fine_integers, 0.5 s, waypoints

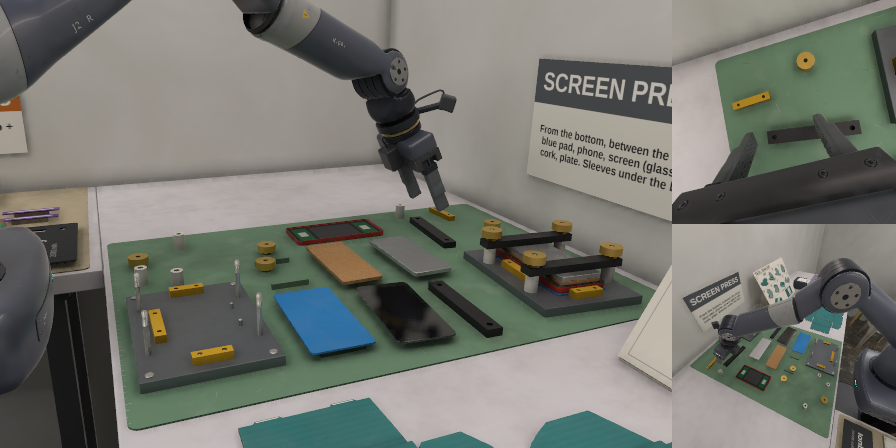R 750 200 56, 43 1 -90, 3 -100 0, 74. Base. Camera 236 -635 320, 37 88 -31, 92 -38 1
75030,20014,5610,-30536,-437,-6982,7437,0,0,0

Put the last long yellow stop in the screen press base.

81261,24566,5115,-30223,-658,-8167,7437,-12,-19,0
